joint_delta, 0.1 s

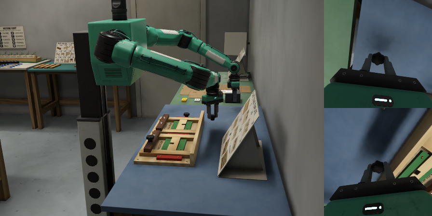R joints 70 -5 -99 77 -109 78 -43, 499 165 80, 1 0 -100, -78 -63 -1, 34. L joints 78 59 -108 68 95 -61 16, 622 554 70, 1 0 -100, 12 -99 1, 34. Torso joints 799. Base. Camera 575 -1691 681, -18 94 -29, 98 18 -3

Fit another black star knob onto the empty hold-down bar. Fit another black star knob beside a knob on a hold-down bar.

R533543485600521508343487 L534560489672433481694487 B500500500
